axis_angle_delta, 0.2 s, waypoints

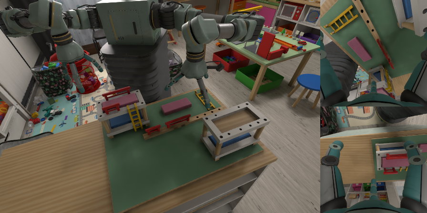R 448 -63 268, 0 0 -100, 0 100 0, 142, tips 0 -82 147, 71 41 147, -71 41 147. L 375 377 183, 0 0 -100, 83 56 0, 142, tips 0 108 128, 94 -55 130, -94 -54 130. Base. Camera 900 417 611, -68 -25 -69, -25 96 -10

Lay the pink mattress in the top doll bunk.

right position: 0.0 0.0 0.0; rotation: 0.57 -0.82 -0.04 0.1
left position: -2.0 -4.5 -4.9; rotation: -0.59 0.80 -0.09 0.2; thumb: 0.0 0.0 0.0; index: 0.0 0.0 0.0; middle: 0.0 0.0 0.0
base: 0.0 0.0 0.0
